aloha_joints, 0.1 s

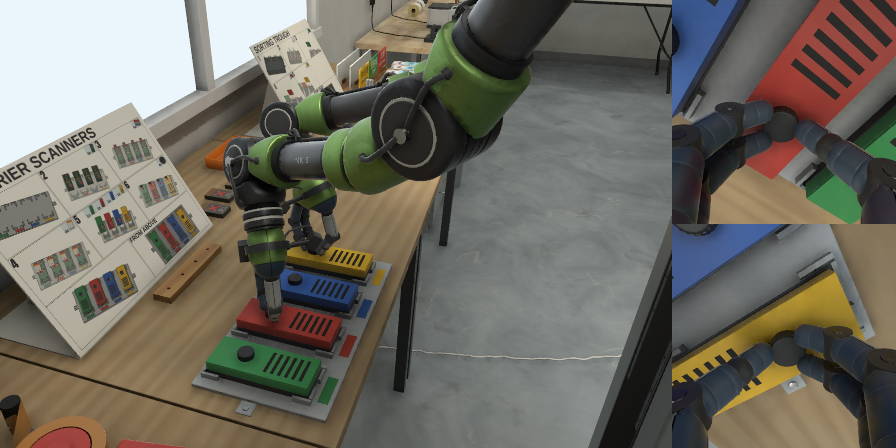R joints -7 18 56 20 -107 33, 492 -137 55, 2 -2 -100, 90 -43 3, 14, tips 0 -16 145, 12 16 146, -12 16 147. L joints -26 23 48 -19 -104 -31, 492 56 55, 1 -4 -100, -53 84 -3, 15, tips 0 16 145, 12 -16 146, -12 -15 146. Torso joints 816. Base. Camera 173 670 623, 28 -81 -52, -95 -32 0
[-0.453, 0.402, 0.842, -0.334, -1.818, -0.544, 0.12, 0.000, 0.016, 0.145, 0.012, -0.016, 0.146, -0.012, -0.015, 0.146, -0.127, 0.315, 0.976, 0.345, -1.860, 0.573, 0.11, 0.000, -0.016, 0.145, 0.012, 0.016, 0.146, -0.012, 0.016, 0.147, 0.816, 0.000, 0.000, 0.000]

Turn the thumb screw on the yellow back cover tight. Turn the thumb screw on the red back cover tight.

[-0.509, 0.301, 0.997, -0.589, -1.632, -1.026, 0.00, 0.000, 0.007, 0.141, 0.012, -0.008, 0.143, -0.012, -0.006, 0.143, -0.069, 0.224, 1.103, 0.593, -1.655, 1.054, 0.00, 0.000, -0.006, 0.141, 0.012, 0.008, 0.143, -0.012, 0.005, 0.143, 0.816, 0.000, 0.000, 0.000]
